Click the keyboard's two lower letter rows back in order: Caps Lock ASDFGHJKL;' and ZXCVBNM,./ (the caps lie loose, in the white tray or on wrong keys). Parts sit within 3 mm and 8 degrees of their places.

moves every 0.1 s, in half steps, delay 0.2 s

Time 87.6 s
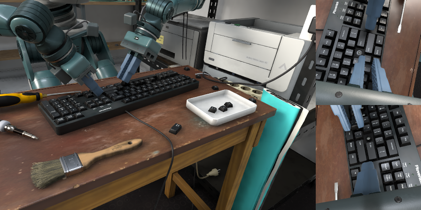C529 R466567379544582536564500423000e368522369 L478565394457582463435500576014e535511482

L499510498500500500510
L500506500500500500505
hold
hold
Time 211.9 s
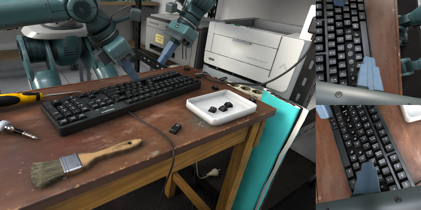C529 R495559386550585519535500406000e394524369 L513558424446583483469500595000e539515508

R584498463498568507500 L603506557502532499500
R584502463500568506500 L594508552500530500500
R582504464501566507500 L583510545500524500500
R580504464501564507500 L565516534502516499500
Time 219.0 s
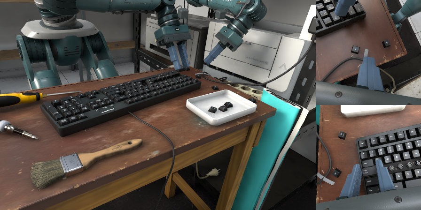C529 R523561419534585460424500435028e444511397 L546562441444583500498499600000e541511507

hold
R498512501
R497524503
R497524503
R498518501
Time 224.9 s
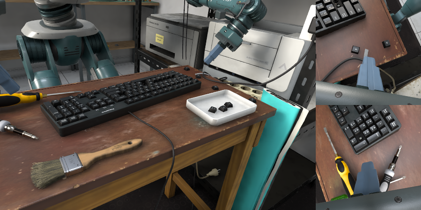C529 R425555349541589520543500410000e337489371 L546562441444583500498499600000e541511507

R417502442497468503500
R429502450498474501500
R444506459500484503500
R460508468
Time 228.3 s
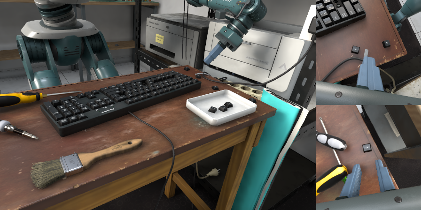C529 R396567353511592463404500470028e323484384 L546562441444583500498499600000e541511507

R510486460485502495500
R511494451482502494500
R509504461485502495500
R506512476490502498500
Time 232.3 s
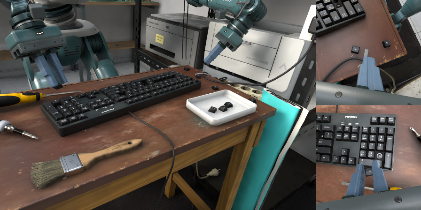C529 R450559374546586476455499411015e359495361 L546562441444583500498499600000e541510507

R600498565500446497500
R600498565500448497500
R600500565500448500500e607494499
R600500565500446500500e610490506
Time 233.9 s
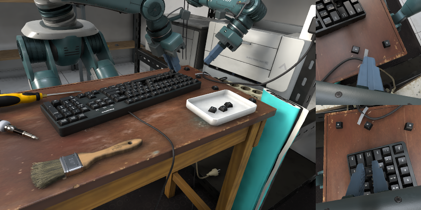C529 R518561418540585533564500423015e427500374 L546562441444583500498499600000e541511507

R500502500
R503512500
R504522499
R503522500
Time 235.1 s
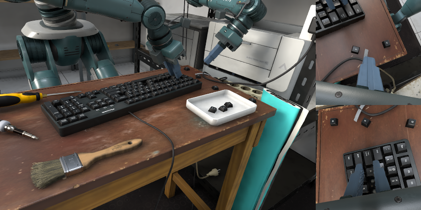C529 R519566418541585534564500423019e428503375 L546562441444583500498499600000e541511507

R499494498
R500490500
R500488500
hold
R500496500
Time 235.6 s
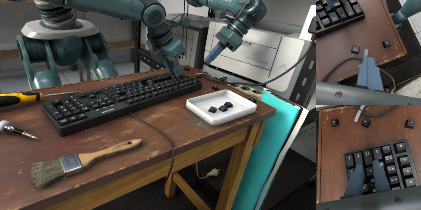C529 R519565418540585534564500423019e427502375 L546562441444583500498499600000e541511507

hold
hold
R501500502500500500481
R503500500
R503504500
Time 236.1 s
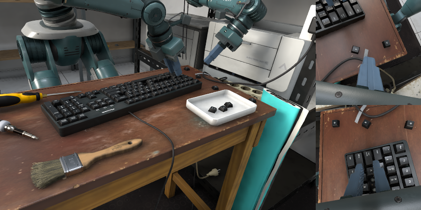C529 R519564418540585534564500423016e427502375 L546562441444583500498499600000e541511507

R500506500
R500508500
R500514500
R500530500
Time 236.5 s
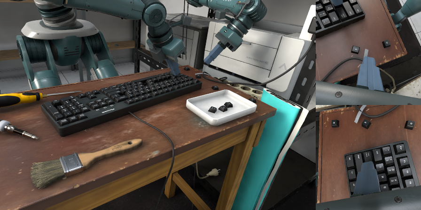C529 R519566418540585534564500423000e428503375 L546562441444583500498499600000e541511507

R500542500
R497544500
hold
hold
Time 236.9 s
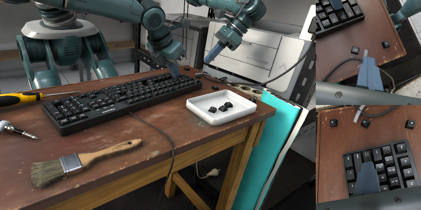C529 R520567418542584534564499423000e427504376 L545562441444583499498500600000e541510507

hold
R497526500
R497512500
R497498500
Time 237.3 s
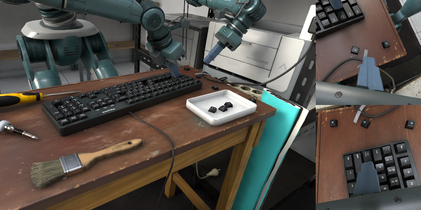C529 R520567418542584534564499423000e427504376 L545562441444583499498499600000e541511507

R496484498
R488472486498500501500
R477468470498500501528
R459476446497496503500
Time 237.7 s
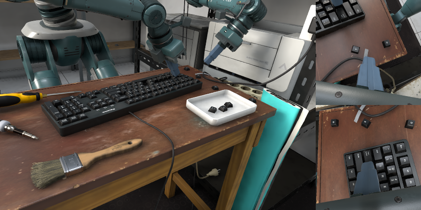C529 R518563416540585533564500423000e427502374 L546562441444583500498499600000e541511507

R441486424495490507500
R431490412494486508500
R428494406494486508500e436480465
R427496407494486508500
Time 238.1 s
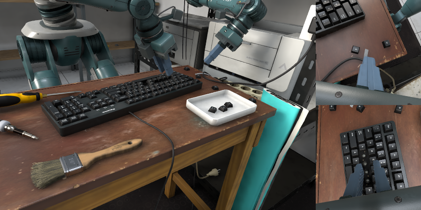C529 R507560402535588533568500427028e415498366 L546562441444583500498499600000e541511507

R427498407491486508500
R428500406491484508500
R427500405491484508500
R425502406491486508500
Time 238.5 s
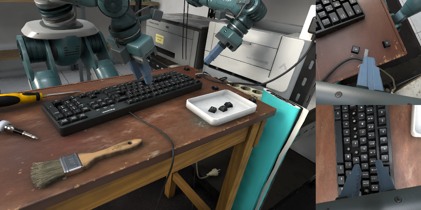C529 R489559379526592531577500436028e402495361 L546562441444583500498499600000e541511507

R425502406491486508500
R427502407491486508500
R428502406491486508500
R427502405490484506500
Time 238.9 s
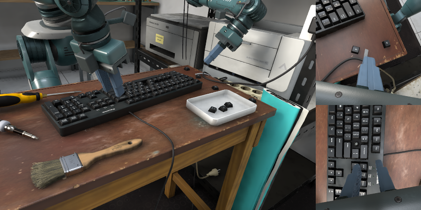C529 R472559359518595527583500445028e391493358 L546562441444583500498499600000e541511507

R428502406490484506500
R427504407490486506500e472488498
R425504406490486506500e479488497
R427504405490486506500
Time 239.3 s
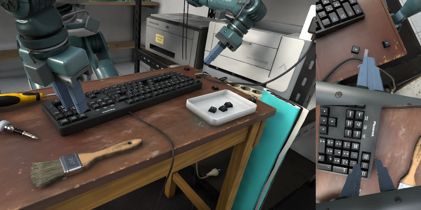C529 R456560338511597521589500454028e384492358 L546562441444583499498499600000e541510507

R425508406490486506500
R427508407488486505500
R431512412490486503500
R442514423491490502500
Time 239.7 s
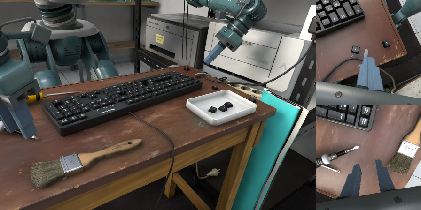C529 R442561320506599515593500463028e381491357 L546562441444583500498499600000e541511507

R453518438494492502500
R468524459
R483526477
R495518491
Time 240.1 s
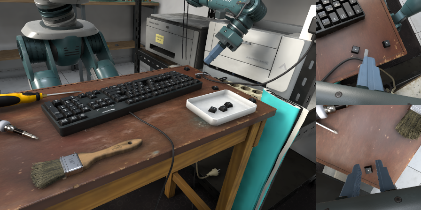C529 R431566307504599512595500468028e383494358 L546562441444583500498499600000e541511507

hold
hold
R498510501500502500500
R500518503
R500522503500502500500
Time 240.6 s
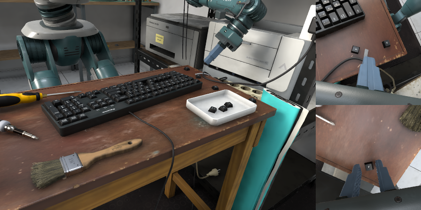C529 R431567306504599512595500468028e384495358 L546562441444583500498499600000e541511507

R500518503
R500512500
R502508499
hold
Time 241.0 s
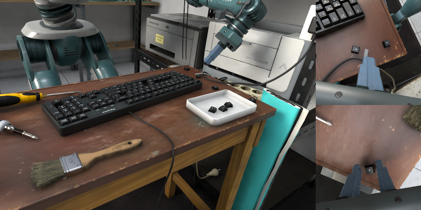C529 R430571307504599512594500467028e385497358 L546562441444583500498499600000e541511507

hold
R498500501500500500496
hold
R500500500500500500496
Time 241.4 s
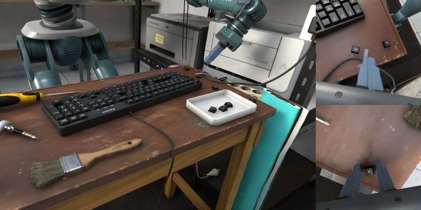C529 R430572307504599512594500467026e385497358 L546562441444583500498499600000e541511507

hold
R501500502500500500496
R500500500
R499500498500500500496
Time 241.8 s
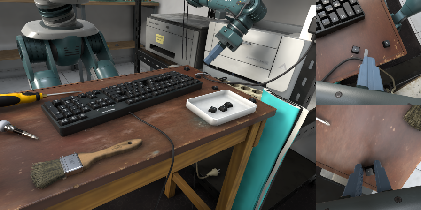C529 R431572307504599512594500467018e385497358 L546562441444583500498499600000e541511507

R500500500
R501500502500500500496
hold
hold
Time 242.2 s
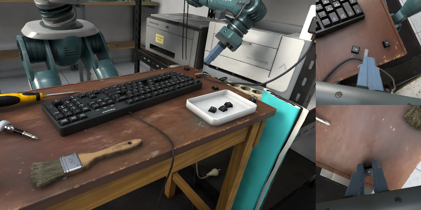C529 R431572307504599512594500467015e385497358 L546562441444583500498499600000e541511507

hold
R500494500
R500488500
R504476505
R510466515500502500500
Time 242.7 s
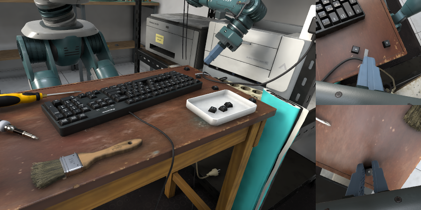C529 R431570307504599512594500467015e385497358 L546562441444583500498499600000e541511507

R528462536500514500500
R546466560500526500500
R559474576500540500500e482476497
R566484583500550500500
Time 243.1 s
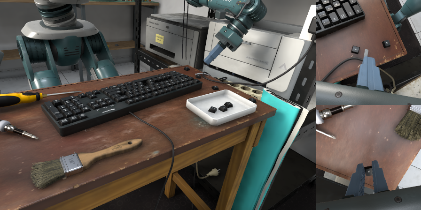C529 R438563316505599510589500455015e380492358 L546562441444583500498499600000e541511507

R570490585502556499500
R571492587502558499500
R571492587500558500500
R570496585500558500500
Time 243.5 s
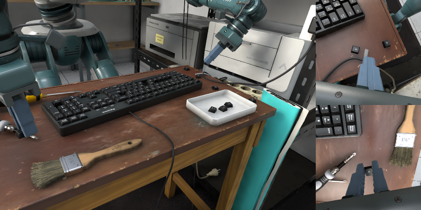C529 R453560335509599507564500423015e379490357 L546562441444583500498499600000e541510507

R568498586502558499500
R567498585502560499500e544492502
R567498585500560500500
R568498584500558500500
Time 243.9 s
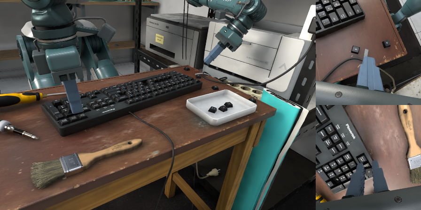C529 R468560353512599503525500403015e387489357 L546562441444583500498499600000e541510507

R567500582500558500500
R566498583500558500500
R566500583500558500500
R566500583500560500500
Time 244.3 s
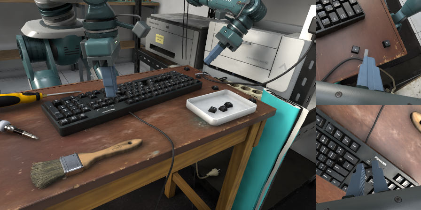C529 R481560369511599498488500401015e402489360 L546562441444583500498499600000e540510507

R563502583500560500500e582502535
R563502583500558497500e582502541
R562502579499554498500e579500546
R558502577500550500500e575506552
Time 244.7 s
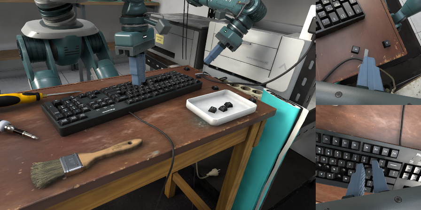C529 R497560389510599493443500418015e420489368 L546562441444583500498499600000e541510507

R550504568500540500500
R541506554502530499500
R528510539502516499500
R519510526
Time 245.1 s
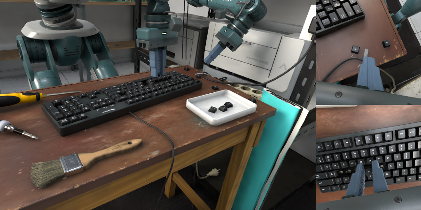C529 R506561402507599491424500435015e434491378 L546562441444583500498499600000e541511507

R509508513
hold
hold
hold
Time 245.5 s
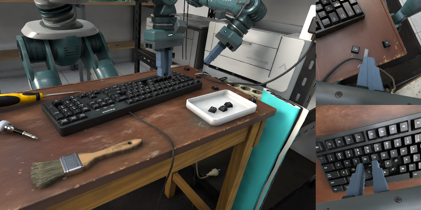C529 R509562405508599491423500436015e437492381 L546562441444583500498499600000e541511507

R500510500
R499520498500496500500
R500524500
R500518500
R500512500
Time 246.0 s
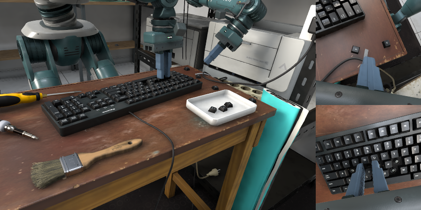C529 R508565405508599491424500435015e437494381 L546562441444583500498499600000e541511507

R500508500500500500510
R500506500500500500504
hold
R500502500500500500496
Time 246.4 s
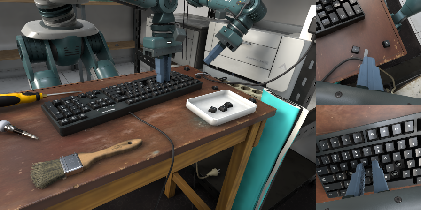C529 R508568405508599491424500435023e437495382 L546562441444583500498499600000e541511507

hold
R500498497
R500492497
R502488499
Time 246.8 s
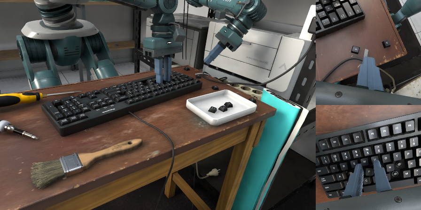C529 R508568405508599491424500435021e437495382 L546562441444583500498499600000e541511507

R500486500496500498500
R498488501487500490500
R498494501479500481500
R500498500474500475500
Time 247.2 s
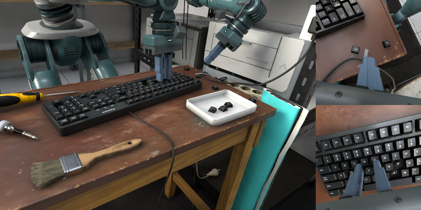C529 R508565405511599487424500435021e437493381 L546562441444583500498499600000e541511507

R500498500473500478500
R498498501483500486500
hold
hold
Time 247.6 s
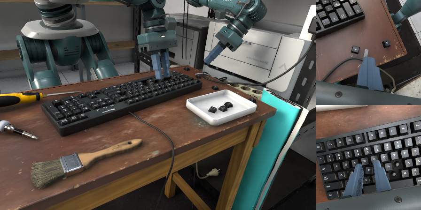C529 R508564405525592470424500435021e436490380 L546562441444583500498499600000e541511507

hold
R500502500500516500479
R500504500500528500500
R500504500500520500500
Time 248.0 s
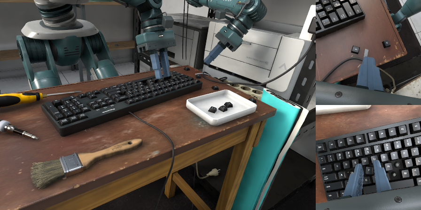C529 R508564405525592470423500436020e437491381 L546562441444583500498499600000e541511507

R500504500500508500500
R500508500
R500510500500498500500
R501508502500484500500
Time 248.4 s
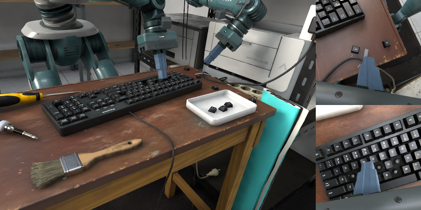C529 R508566405521592467416500446000e438492382 L546562441444583500498499600000e541511507

R501504502501470502500
R501502502500464500500
R501502502500466500500
R501500502500480500500
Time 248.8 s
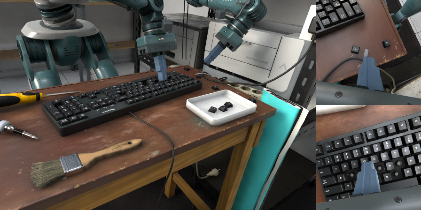C529 R509566406527592471427500432000e436492380 L546562441444583500498499600000e541511507

R500496500
R500492500
R500490500500502500500
R499490498500514500500e508490506
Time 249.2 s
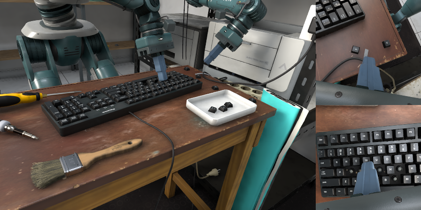C529 R509566406529592474433500426000e435491379 L546562441444583500498499600000e541511507

R499494498500526500519
R499498498500520500500
R500500500
hold
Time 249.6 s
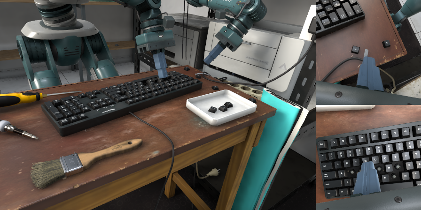C529 R508564406526592470424500435012e437490380 L546562441444583500498499600000e541511507

hold
hold
R498502501500498500481
R498502501500496500500
R500504500
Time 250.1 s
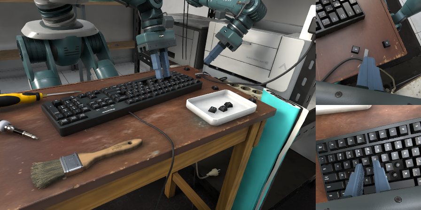C529 R509564406526592470424500435018e437490380 L546562441444583500498499600000e541511507

R500506500
R500510500
R500510500
R500508500500504500500
